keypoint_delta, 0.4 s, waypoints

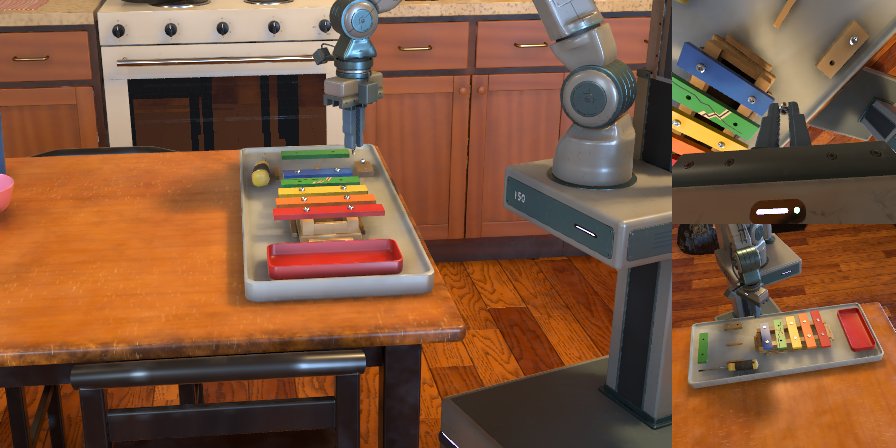R 29 515 1761, 0 100 -1, 68 0 74, 10. Camera 630, 0 36 93, 100 1 0

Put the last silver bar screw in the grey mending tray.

R519504557498499524498499478
